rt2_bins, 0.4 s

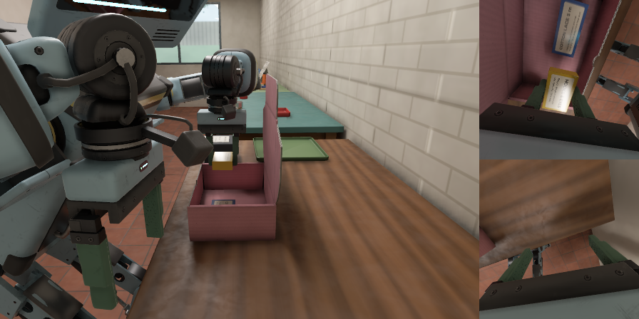R 363 -377 146, 0 0 -100, 0 -100 0, 110. L 379 64 110, -1 0 -100, -99 -13 1, 47. Base. Camera 522 -655 358, -13 94 -32, 99 14 -1

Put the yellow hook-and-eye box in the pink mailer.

0 128 128 128 128 128 128 0 128 128 81 127 129 129 153 128 128 128
